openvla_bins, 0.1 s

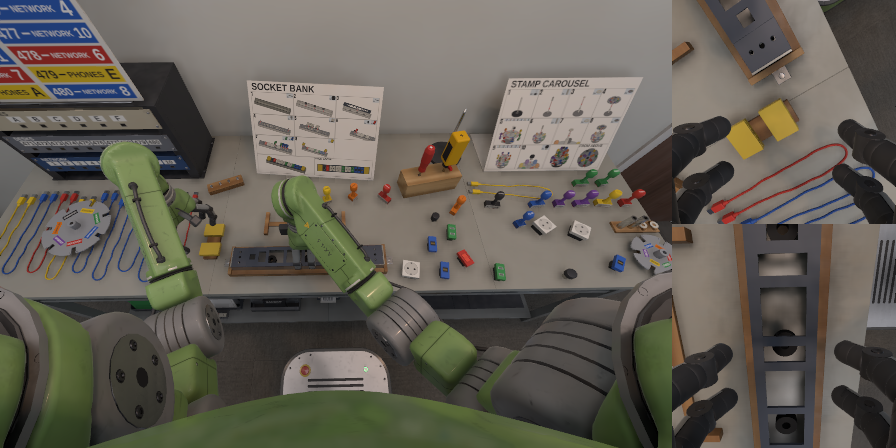R -82 70 777, -1 48 88, 2 87 -48, 71, tips 18 -44 147, 18 44 146, -18 44 146, -18 -44 146. L -360 21 712, 0 49 87, -52 75 -42, 75, tips 18 46 147, 18 -46 147, -18 -46 146, -18 46 147. Base. Camera 801, 0 -49 -87

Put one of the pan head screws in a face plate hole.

128 127 126 128 128 128 146 128 128 128 128 128 128 128 128 128 128 128 128 128 128 128 128 128 128 153 128 128 128 128 128 128 128 128 128 128 128 128 128 128 128
